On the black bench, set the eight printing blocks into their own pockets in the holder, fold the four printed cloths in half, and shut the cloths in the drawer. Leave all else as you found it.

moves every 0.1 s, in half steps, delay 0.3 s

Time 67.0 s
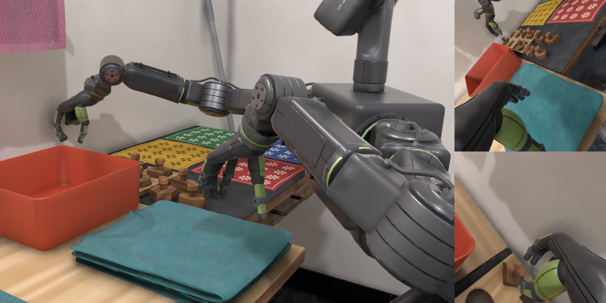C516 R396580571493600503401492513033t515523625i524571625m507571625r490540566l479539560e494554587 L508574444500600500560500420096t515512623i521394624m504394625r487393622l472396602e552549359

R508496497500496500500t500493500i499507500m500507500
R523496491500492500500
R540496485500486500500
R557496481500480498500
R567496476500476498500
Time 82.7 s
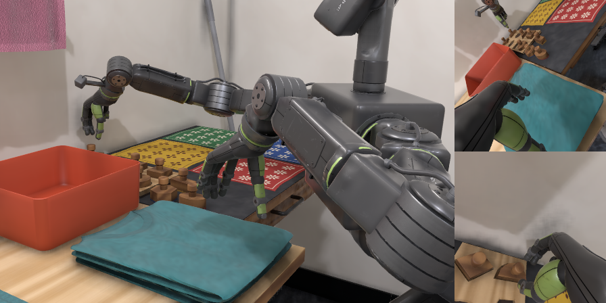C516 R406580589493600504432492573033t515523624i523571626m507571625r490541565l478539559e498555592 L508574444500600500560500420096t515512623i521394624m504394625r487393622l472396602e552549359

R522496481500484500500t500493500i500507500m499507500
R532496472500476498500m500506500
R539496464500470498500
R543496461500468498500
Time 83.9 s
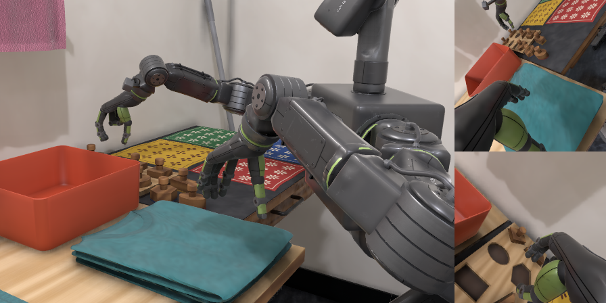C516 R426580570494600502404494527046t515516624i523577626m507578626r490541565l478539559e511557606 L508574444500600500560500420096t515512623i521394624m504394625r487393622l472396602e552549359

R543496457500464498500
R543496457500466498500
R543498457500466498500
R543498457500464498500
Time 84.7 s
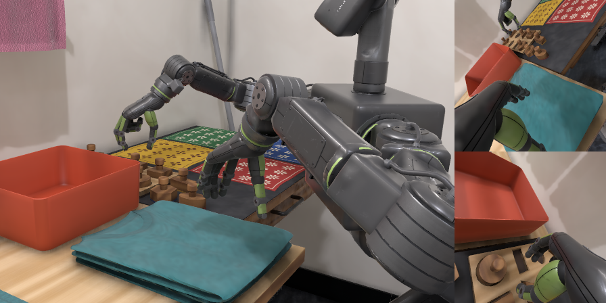C516 R445579551495600500404496474046t515516624i523577626m507578626r490541565l478539559e520557612 L508574444500600500560500420096t515512623i521394624m504394625r487393622l472396602e552549359

R543496459500466498500
R543496457500466498500
R543498457500464498500
R543498457500464498500
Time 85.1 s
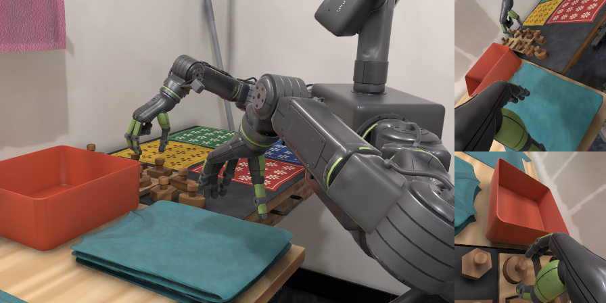C516 R455579542496600500414497449046t515516624i523577626m507578626r490541565l478539559e521557612 L508574444500600500560500420096t515512623i521394624m504394625r487393622l472396602e552549359

R543498457500466498500
R543498457500466498500e489496493
R543496457500464498500
R543496457500464498500
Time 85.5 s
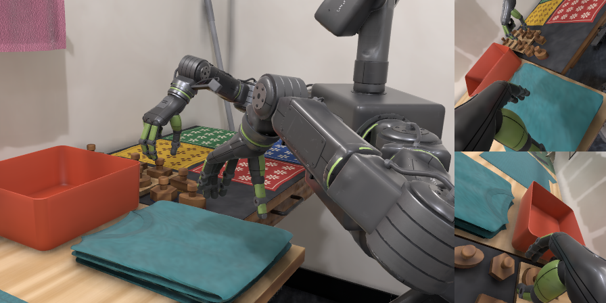C516 R464579533498600500431498428046t515516624i523577626m507578626r490541565l478539559e520557612 L508574444500600500560500420096t515512623i521394624m504394625r487393622l472396602e552549359

R543500459500466498500
R537498464500466498500
R532502468500466498500
R527518473500476500500
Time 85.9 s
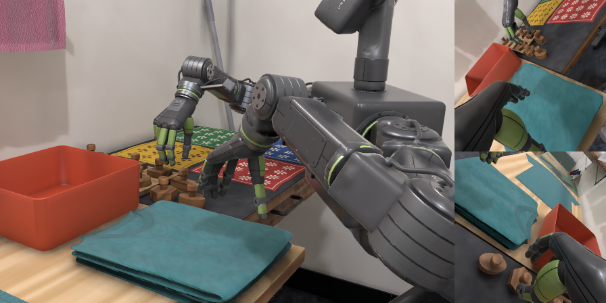C516 R474579523499600500453500412046t515516624i523577626m507578626r490541565l478539559e516557609 L508574444500600500560500420096t515512623i521394624m504394625r487393622l472396602e552548359

R525534477500486500500
R516546484
R507552493498498498500
R502546500
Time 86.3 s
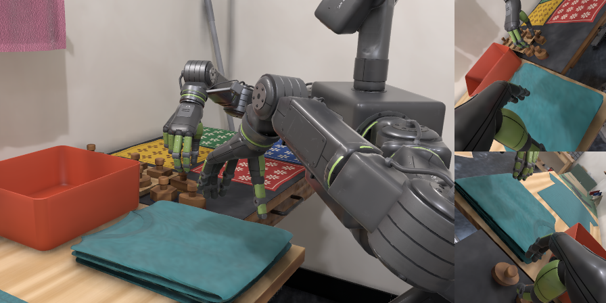C516 R481582517499600501472500404046t515516624i523577626m507578626r490541565l478539559e512559606 L508574444500600500560500420096t515512623i521394624m504394625r487393622l472396602e552548359

R502534502500500500500
R502516500
R500504500
hold
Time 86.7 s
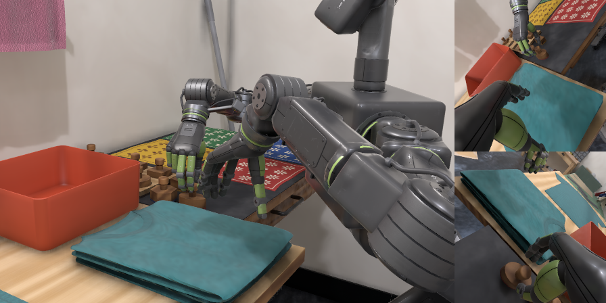C516 R483592515501600500474500403046t515516624i523577626m507578626r490541565l478539559e514563606 L508574444500600500560500420096t515512623i521394624m504394625r487393622l472396602e552548359

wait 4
R500500502
hold
R500500500
hold
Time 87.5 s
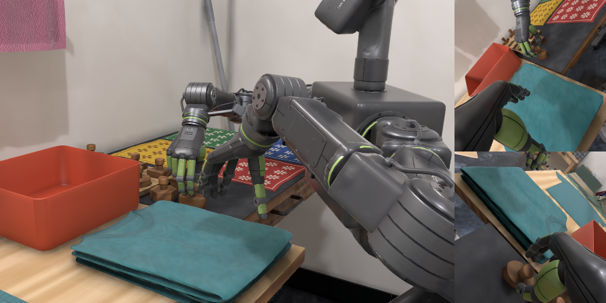C516 R483593515500600500474500403046t515516624i523577626m507578626r490541565l478539559e514564607 L508574444500600500560500420096t515512623i521394624m504394625r487393622l472396602e552548359

hold
R502498500t500506500i500495500m500495500
hold
R502498500t500506500i500494500m500494500
Rt500504500i500494500m500494500
Rt500504500i500494500m500494500
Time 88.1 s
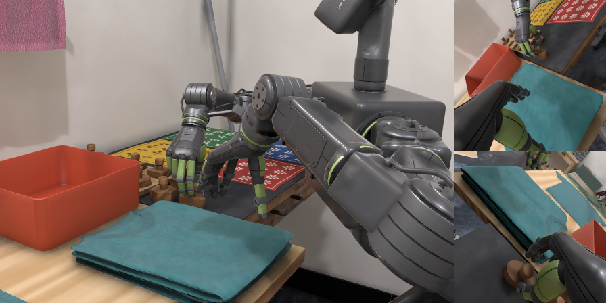C516 R483594515500600500474500403041t515519624i523575626m507575626r490541565l478539559e514564607 L508574444500600500560500420096t515512623i521394624m504394625r487393622l472396602e552548359

Rt500504500i500494500m500494500
Rt500504500i500494500m500494500
Rt500504500i500494500m500494500
Rt500505500i500494500m500494500
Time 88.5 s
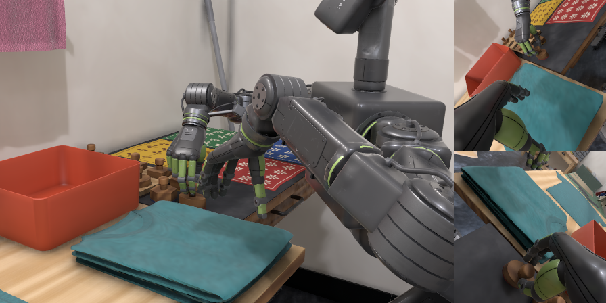C516 R483594515500600500474500403028t515525624i523567626m507568626r490541565l478539559e514564607 L508574444500600500560500420096t515512623i521394624m504394625r487393622l472396602e552548359

Rt499500500i500494500m500499500
Rt500508498i500496498m500496498
Rt501517495i499493497m499493496r500500497l501501498
Ri499494497
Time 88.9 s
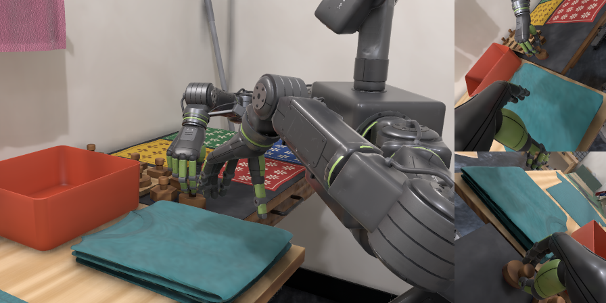C516 R483593515500600500474500403020t515527625i524561626m507562626r490541565l478539559e514564607 L508574444500600500560500420096t515512623i521394624m504394625r487393622l472396602e552548359

Rr500500497l501500497
Rt502516496i498492498m500492498r500500497l500500498
Rl500500498
Rm500492497r500500497l500500498
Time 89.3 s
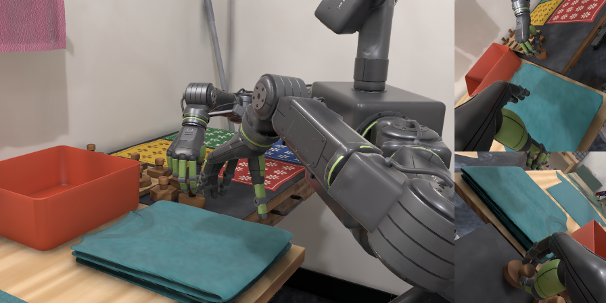C516 R483594515500600500474500403017t515529624i524560625m506561625r490541563l479540557e514564607 L508574444500600500560500420096t515512623i521394624m504394625r487393622l472396602e552548359

hold
R500496500r500501497l500501498
R500482500
R500466500t501516495m500493497r500501498l500501498
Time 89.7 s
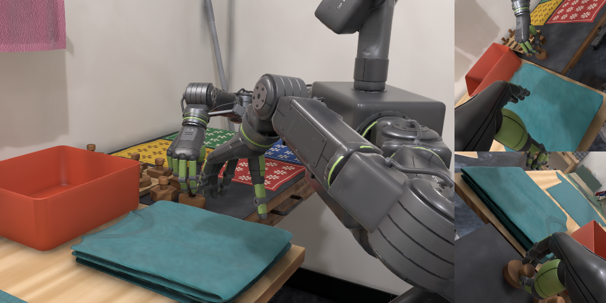C516 R483594515500600500474500403017t515529624i524560626m506561626r490541560l479540554e514564607 L508574444500600500560500420096t515512623i521394624m504394625r487393622l472396602e552548359

R502450500
R500438500r499501498l500501498
R496430502e483472494
R489434507500502500500t501517495i499491497m500492497r500501499e485470492
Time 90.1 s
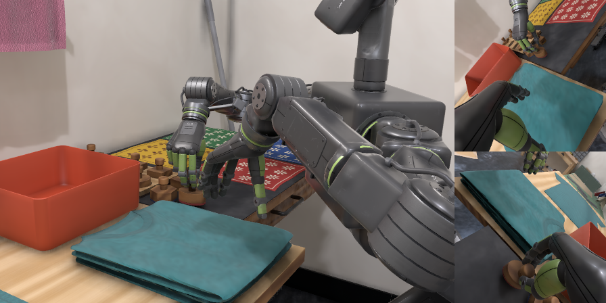C516 R483589515500600500474500403017t515529624i524560626m506561626r490542557l478541552e514563606 L508574444500600500560500420096t515512623i521394624m504394625r487393622l472396602e552548359

R480454514500512500500t501519494i498490496m500491496r500501500
R472476519500524500500t502521493i498489496m499490495
R463492526500532500500t502522493
R456498531500534500500
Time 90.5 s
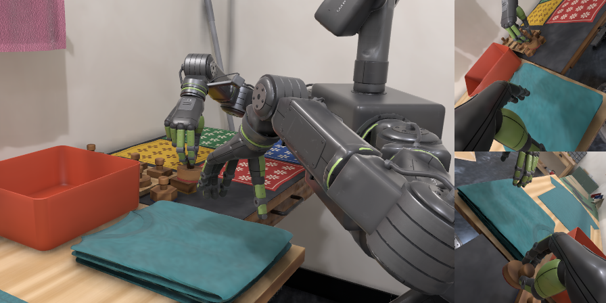C516 R481575516500600500472500404017t515529624i524560626m506561626r490543556l478542551e510558605 L508574444500600500560500420096t515512623i521394624m504394625r487393622l472396602e552549359

R452500533500534500500m500490496
R452500533500534500500
R452498531502534500500
R452498531502536500500
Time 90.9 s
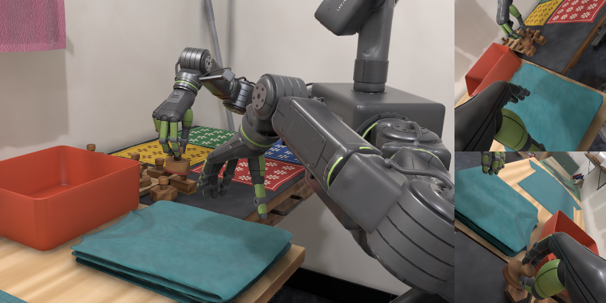C516 R472573522500600500451500413016t515529624i524560625m505561625r490543556l478542551e512556606 L508574444500600500560500420096t515512623i521394624m504394625r487393622l472396602e552548359

R452498531500536502500
R454498533500534502500
R454498533500534500500
R454498531502534500500
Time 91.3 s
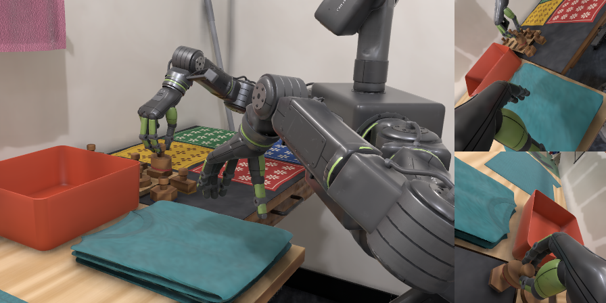C516 R461573529501600500429500429016t515529624i524560625m506561625r490543556l478542551e513555607 L508574444500600500560500420096t515512623i521394624m504394625r487393622l472396602e552548359

R452498531502534500500
R452498531500534500500
R454498531500534502500
R454498531502534502500
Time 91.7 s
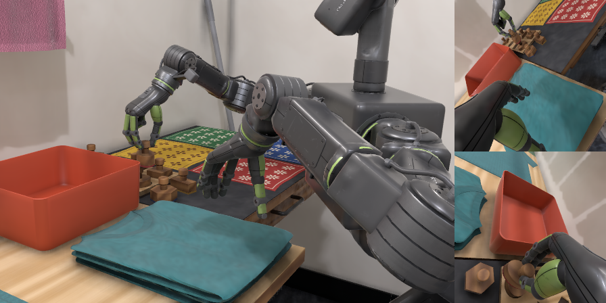C516 R450573536500600500413501450016t515529624i524560625m506561625r490543556l478542551e512555606 L508574444500600500560500420096t515512623i521394624m504394625r487393622l472396602e552548359

R454498533502534500500e485492488
R454498531500534500500e484490486
R454498531500534500500
R452500531500534500500
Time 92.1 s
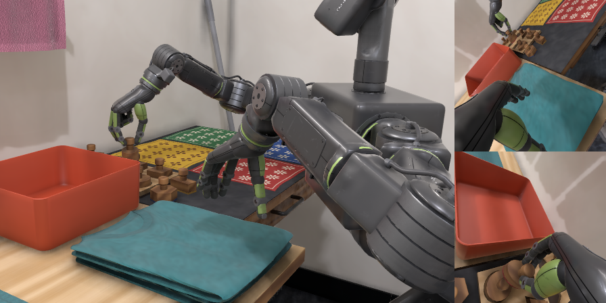C516 R440573543500600500403500475016t515529624i524560625m506561625r490543556l478542551e509555604 L508574444500600500560500420096t515512623i521394624m504394625r487393622l472396602e552548359

R452498531500534502500
R454498533502534502500
R454498533502534500500
R456498529500534500500
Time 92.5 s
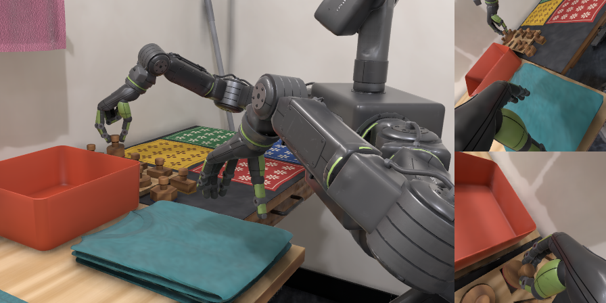C516 R429574550501600500400501501016t515529624i524560625m506561625r490543556l478542551e505554601 L508574444500600500560500420096t515512623i521394624m504394625r487393622l472396602e552548359

R463498524500534502500
R469502521502532500500
R471514521502524500500
R469526522500516500500
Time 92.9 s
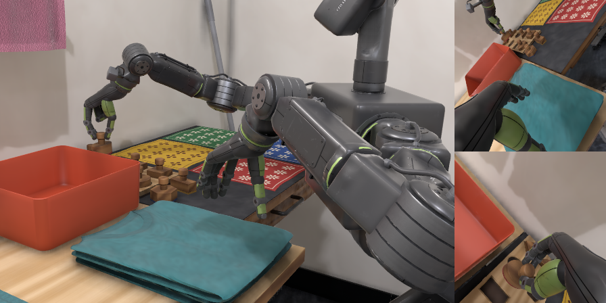C516 R418574557501600499404501527016t515529624i524560625m506561625r490543556l478542551e500553595 L508574444500600500560500420096t515512623i521394624m504394625r487393622l472396602e552548359

R476538519500508500500
R485542510
R493538505
R498528504e503508504
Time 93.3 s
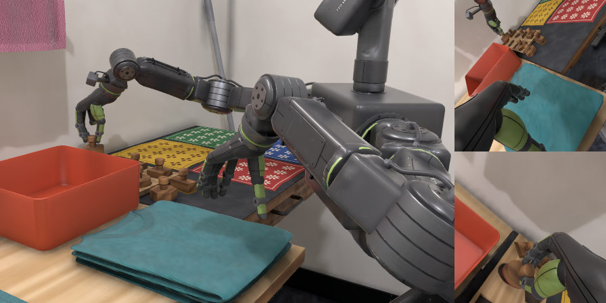C516 R411578561501600500409501543016t515529624i524560625m506561625r490543556l478542551e496553590 L508574444500600500560500420096t515512623i521394624m504394625r487393622l472396602e552548359

R500514502e503500504
hold
R502496500500500502500
hold
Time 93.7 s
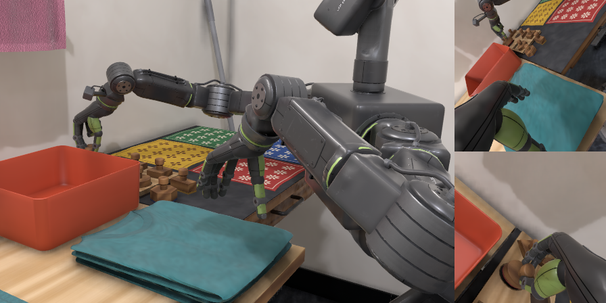C516 R409586563501600500410501543016t515529624i524560625m506561625r490543556l478542551e497556590 L508574444500600500560500420096t515512623i521394624m504394625r487393622l472396602e552548359

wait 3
R502496498
hold
Ri497488496
hold
hold
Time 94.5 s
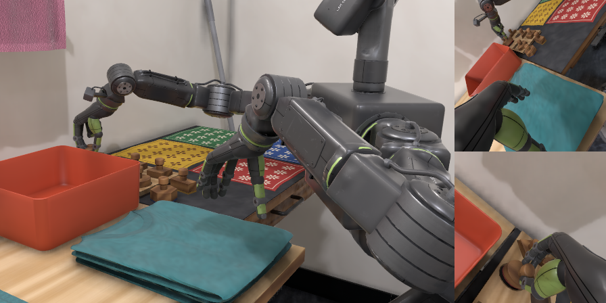C516 R409586563500600500410500543016t515529624i524560625m506561625r490543556l478542551e497556591 L508574444500600500560500420096t515512623i521394624m504394625r487393622l472396602e552548359

R502500500
R504502498502498500500
R504504498
R502504500502498500500
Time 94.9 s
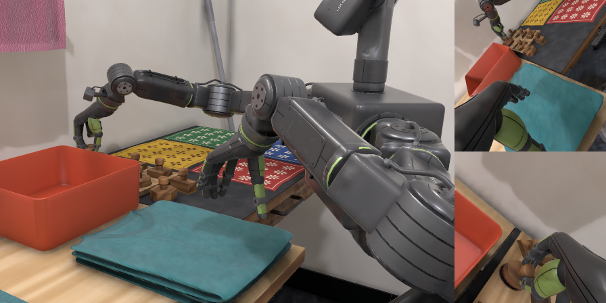C516 R409586563500600500410500543017t515529624i523560626m506561625r490543556l478542551e497556591 L508574444500600500560500420096t515512623i521394624m504394625r487393622l472396602e552548359

R502506500
R502506500t501516496i499491497m500493498
R502506500
R502506500t501516495m500493497
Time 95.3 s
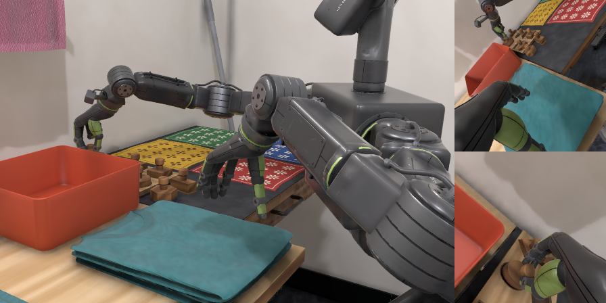C516 R410588563500600501409499542017t515529624i523560626m506561625r490543556l478542551e497557591 L508574444500600500560500420096t515512623i521394624m504394625r487393622l472396602e552548359

R502506500
R502506500
R502508500
R502508498
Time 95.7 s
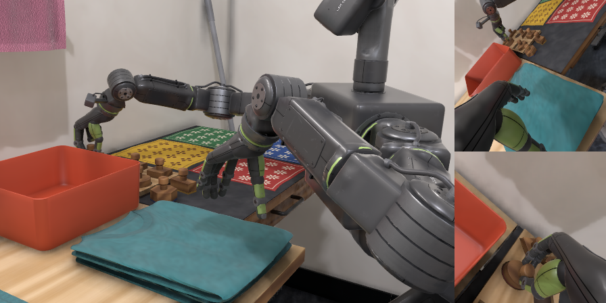C516 R410590563500600501409499542017t515529625i524560626m506561626r490543556l478542551e497558591 L508574444500600500560500420096t515512623i521394624m504394625r487393622l472396602e552548359

R502506498
R502506500
R502506500t501517495
R502498500t501520493i498490496m500492496
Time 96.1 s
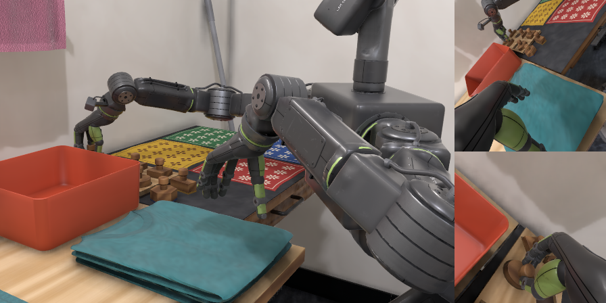C516 R410592563500600501409499542017t515529624i524560626m506561626r490543556l478542551e498559591 L508574444500600500560500420096t515512623i521394624m504394625r487393622l472396602e552548359

Rt502521493i498489496m500491496
hold
hold
hold
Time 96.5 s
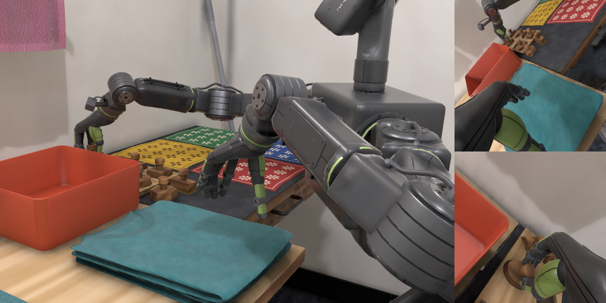C516 R410592563500600501409499542017t515529624i524560625m506561625r490543556l478542551e498559591 L508574444500600500560500420096t515512623i521394624m504394625r487393622l472396602e552548359

hold
Rt501517495i498491497m500493497
Rt500507499i499497499m500497499
Rt500499500i500501500m500501500
Rt500497500i500503500m500503500
Rt500496500i500505500m500505500
Rt500486500i501518500m500517500r500499502l500499501
Rt500489500i500515500m500514500r500498506l501498505
Rt500493500r500499504l500498504
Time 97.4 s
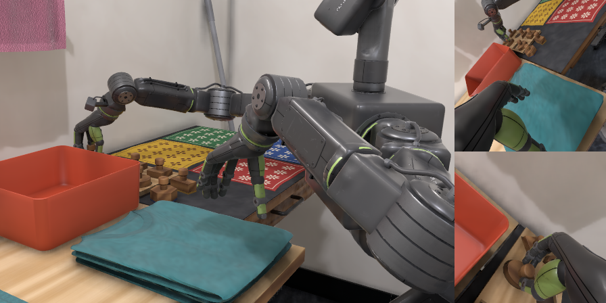C516 R410592563500600501409499542022t515526624i524563626m506564625r490543556l478542551e498559591 L508574444500600500560500420096t515512623i521394624m504394625r487393622l472396602e552548359

Rt500499500i499502500m500502500r500497504l501498504
Rr500498504l501499504
Rl501500504
hold
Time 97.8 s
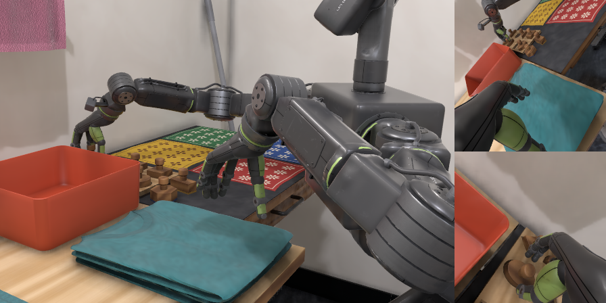C516 R410592563500600501409500542048t515515625i524578626m506578625r490541561l478540555e498559591 L508574444500600500560500420096t515512623i521394624m504394625r487393622l472396602e552548359

Rr500501501
Rr500501501l500500501
Rr500501501
R502496500r500500501
R502482500
R502466500
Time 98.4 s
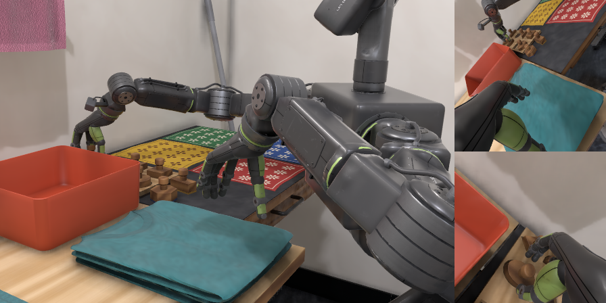C516 R410592563500600501409499542048t515516625i523578626m506578626r490540565l479539559e498559591 L508574444500600500560500420096t515512623i521394624m504394625r487393622l472396602e552548359

R504448497
R511440493
R531450479
R550472466
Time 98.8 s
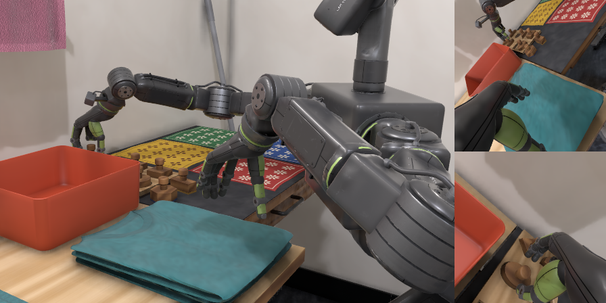C516 R410587563500600501409500542048t515516625i523578626m506578626r490540566l479539560e497557591 L508574444500600500560500420096t515512623i521394624m504394625r487393622l472396602e552548359

R561488461
R565496459
R566498457
R564498457498502498500e507496509
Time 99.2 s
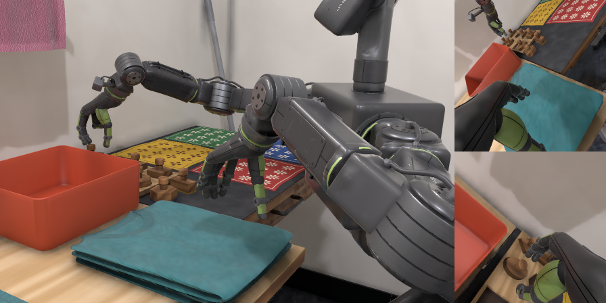C516 R418579557499600501409499542048t515516625i523578626m506578626r490540566l479539560e498554592 L508574444500600500560500420096t515512623i521394624m504394625r487393622l472396602e552548359

R564498457
R566498457
R566498457
R564498457e498494500
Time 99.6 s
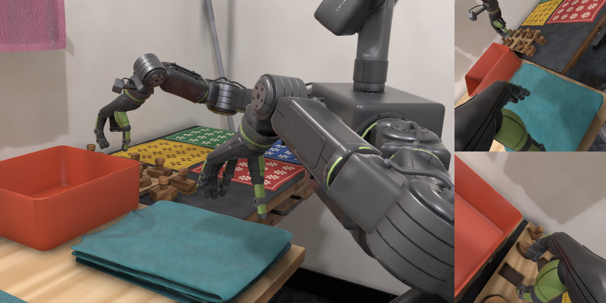C516 R432578548500600501409499542048t515516625i523578626m506578626r490540566l479539560e500555595 L508574444500600500560500420096t515512623i521394624m504394625r487393622l472396602e552548359

R564498455498500500500e498476500
R564498455e497466496 Le502494500
R564498457e495464493
R561502459e493464491
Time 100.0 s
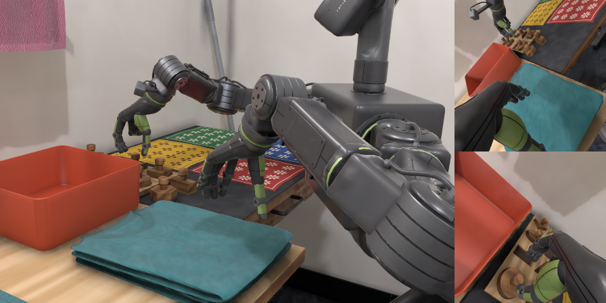C516 R446579539499600501409499542048t515516625i523578626m506578626r490540566l479539560e500554595 L508574444500600500560500420096t515512623i521394624m504394625r487393622l472396602e552549359

R555516462498500498500e493466489
R546534469e495470489
R528548483e499480494
R511552493e500496500
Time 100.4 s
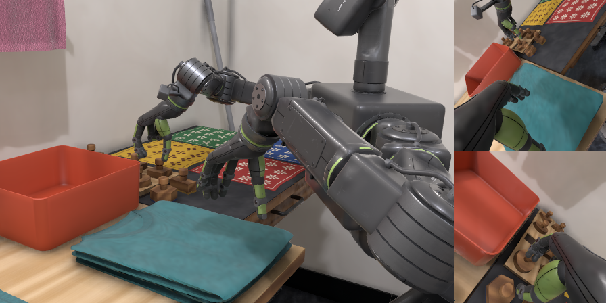C516 R459579529499600500410499543048t515516625i523578626m506578626r490540566l479539560e499547593 L508574444500600500560500420096t515512623i521394624m504394625r487393622l472396602e552548359

R502544500
R502534502
R502518502
R500504500
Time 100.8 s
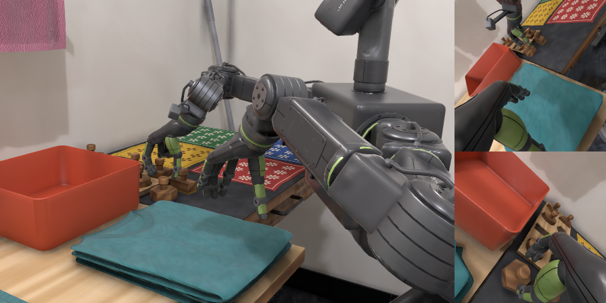C516 R464590526499600500410500543048t515516625i523578626m506578626r490540566l479539560e498543592 L508574444500600500560500420096t515512623i521394624m504394625r487393622l472396602e552548359

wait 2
R500498502t500505500i500495500m500495500
R498496504i500494500
Rt500505500i500494500m500495500
Rt500505500i500494500m500494500
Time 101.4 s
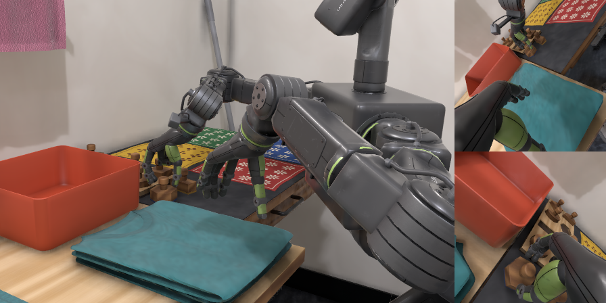C516 R464593526500600500410500543048t515516625i523578626m506578626r490540566l479539560e498545592 L508574444500600500560500420096t515512623i521394624m504394625r487393622l472396602e552548359

Rt500505500i500494500m500494500
Rt500505500i500494500m500494500
Rt500505500i500494500m500494500
Rt500505500i500494500m500494500
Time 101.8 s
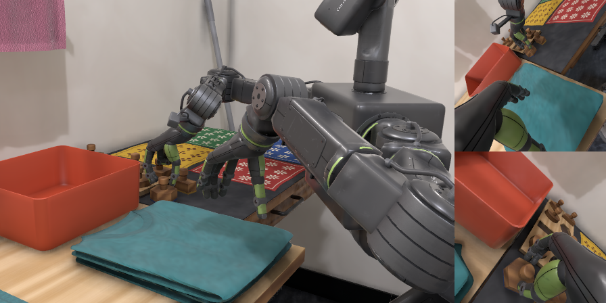C516 R464593527500600500410500543035t515521625i523571626m506572626r490540566l479539560e498545592 L508574444500600500560500420096t515512623i521394624m504394625r487393622l472396602e552548359

Rt500506500i500494500m500494500
Rt500500499i500493500m500494500
Rt500505499i500497499m500497499
Rt501515496i499494497m500495497r500501498l500500498
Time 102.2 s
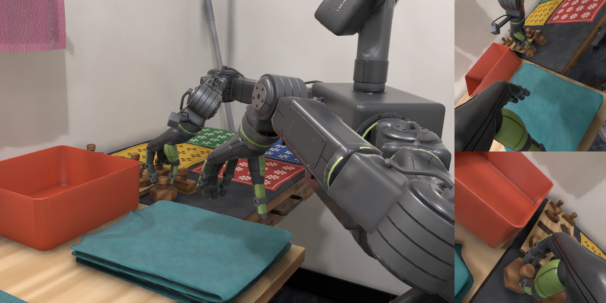C516 R464593527500600500410500543021t515527625i523563626m506564626r490540566l479539560e498545592 L508574444500600500560500420096t515512623i521394624m504394625r487393622l472396602e552548359

Rt502524493i499493497m500493496r500500497l501500497
Rt503524492i498491496m499491495r500500497
Ri498489496m499489495r500500497l501501497
Rt502522493r500500497
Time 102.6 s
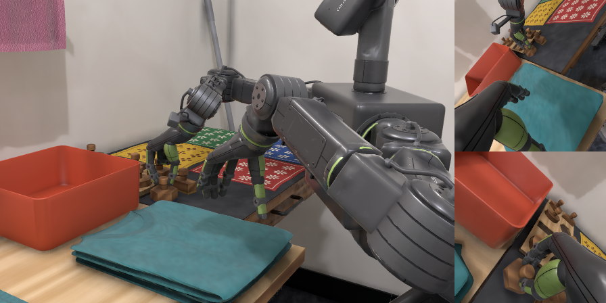C516 R464593527500600500410500543018t515527625i524560626m506561626r490540565l479539559e498545592 L508574444500600500560500420096t515512623i521394624m504394625r487393622l472396602e552548359

Ri498488496r500500497l500500498
Rr500500497l500500498
R502496500
R502482500r500501497l500501498
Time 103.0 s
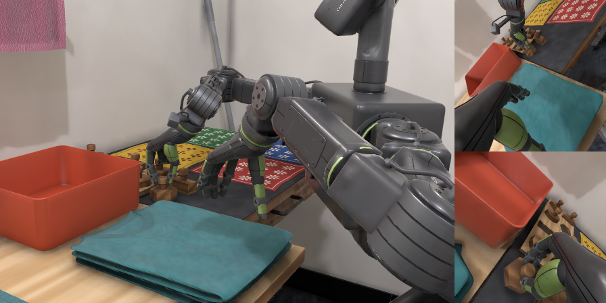C516 R464593527500600500410500543016t515530624i524560625m506562625r490540561l479540555e498545592 L508574444500600500560500420096t515512623i521394624m504394625r487393622l472396602e552548359

R500464500
R500448500
R500436502r499501499l500501499e506456499
R495430507e514444504
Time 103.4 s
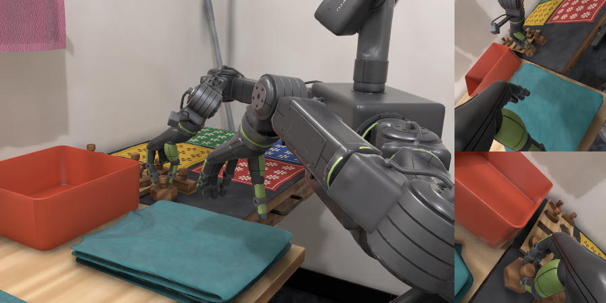C516 R464592527500600500410500543016t515529624i524560625m506562625r490540558l479540553e498544592 L508574444500600500560500420096t515512623i521394624m504394625r487393622l472396602e552548359

R490434517e517458508
R476456535500502500500r500502499e520484517
R462480552500506500500e523502527
R455494559500506500500
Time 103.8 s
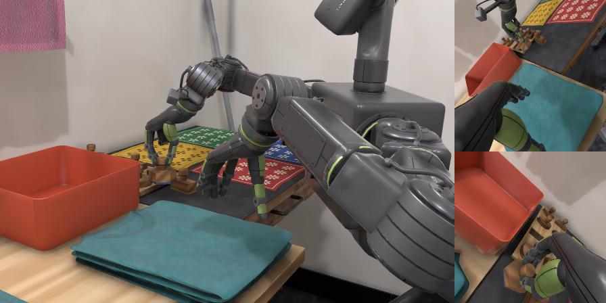C516 R463579527500600500410500543016t515529624i524560625m506562625r490542557l478541552e500536592 L508574444500600500560500420096t515512623i521394624m504394625r487393622l472396602e552548359

R453498559500506500500
R455500559500506500500
R455500559500506502500
R455498559502506502500
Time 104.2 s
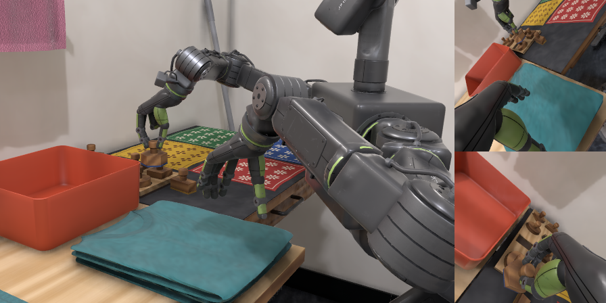C516 R456573537500600500411500545016t515529624i524560625m506562625r490543556l478542551e505535598 L508574444500600500560500420096t515512623i521394624m504394625r487393622l472396602e552548359

R455498559502506500500
R457498559500506500500
R457498557500506502500e511500509
R455498559e507504507
